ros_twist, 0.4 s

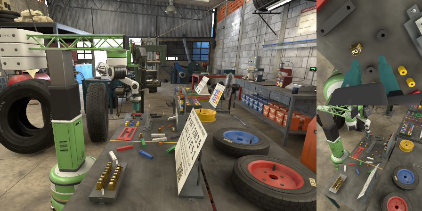R 407 327 104, 2 3 -100, 90 -43 0, 32. Base. Camera 703 -1382 588, -5 97 -25, 100 5 1

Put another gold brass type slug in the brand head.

twist: {linear: {x: -0.051, y: 0.036, z: -0.081}, angular: {x: -0.08, y: 0.03, z: 0.55}}
gripper: {position: 0.032}
cmd_vel: {linear: {x: 0.000, y: 0.000}, angular: {z: 0.000}}
